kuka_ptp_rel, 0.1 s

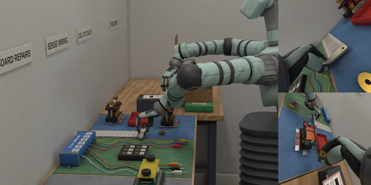R joints 89 57 -69 96 109 -62 14, 563 -77 136, -1 0 -100, 50 87 0, 17, tips 13 25 104, 20 55 105, 5 54 105. L joints 82 71 -92 116 49 -82 130, 561 271 24, 20 7 -98, -93 -31 -21, 4, tips 13 -27 104, 13 -50 105, 6 -37 59. Torso joints 187. Base. Camera -158 1972 588, 39 -90 -21, -92 -39 -2

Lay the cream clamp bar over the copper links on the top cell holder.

R: PTP_REL {A1 -0.11, A2 -0.07, A3 -0.02, A4 -0.10, A5 -0.03, A6 0.06, A7 -0.10}
R: GRIP(2.4)
L: PTP_REL {A1 3.01, A2 -0.20, A3 0.06, A4 1.14, A5 4.52, A6 -1.73, A7 -0.37}
L: GRIP(0.0)
